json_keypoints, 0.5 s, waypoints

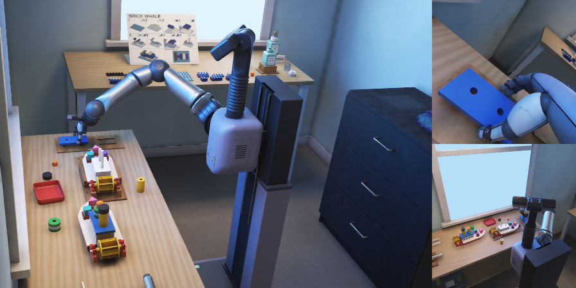R 554 -399 29, 25 0 -97, 0 -100 0, 62, tips 13 2 105, 20 77 105, 5 77 105, -8 34 55. Base. Camera 757 1561 1063, -34 -82 -46, -94 33 11
{"arm": {"points": [524.2, -399.5, 145.3, 554.3, -358.1, 29.3, 554.6, -440.2, 29.1], "thumb": [12.7, 2.2, 104.7], "index": [19.8, 77.3, 105.4], "middle": [5.2, 76.6, 105.1], "ring": [-8.3, 34.0, 55.3]}, "base": [0.0, 0.0, 0.000]}

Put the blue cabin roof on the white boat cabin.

{"arm": {"points": [525.5, -399.4, 140.3, 555.9, -367.9, 24.3, 556.1, -430.4, 24.2], "thumb": [12.7, 2.7, 104.6], "index": [19.8, 69.0, 105.4], "middle": [5.2, 72.9, 105.2], "ring": [-8.3, 34.1, 54.9]}, "base": [0.1, 0.2, 0.000]}
